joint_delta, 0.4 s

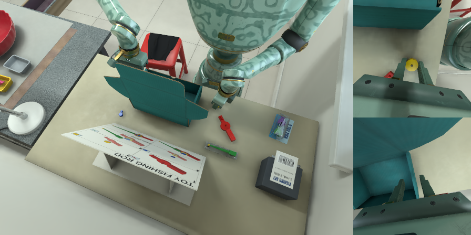R joints 22 62 -48 124 73 -93 81, 342 -297 918, 18 1 -98, 0 -100 -1, 40. L joints -2 2 -35 100 42 -111 -30, 274 43 794, -1 -14 -99, -98 18 -1, 30. Torso joints 438. Base. Camera 710 58 1581, -36 -18 -92, -37 93 -4

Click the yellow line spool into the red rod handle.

L497496503511504484506470
